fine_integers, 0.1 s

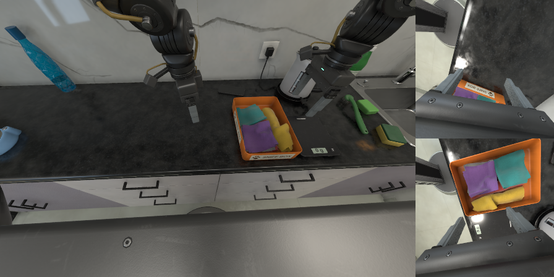R 453 -333 216, -1 10 -99, 100 0 -1, 93. L 462 28 198, -1 -10 -99, 98 19 -3, 93. Base. Head -3 56. Camera 121 -4 521, 56 -3 -83, -5 -100 0
45280,-33293,21567,-21642,-21618,-958,9271,46189,2843,19820,19568,23850,-1364,9270,0,0,0,-536,9790

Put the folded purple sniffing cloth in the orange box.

43621,-34678,22451,-21816,-21784,-564,9670,44697,8187,20709,19171,24448,-1107,9670,5,1,-1,-539,9789
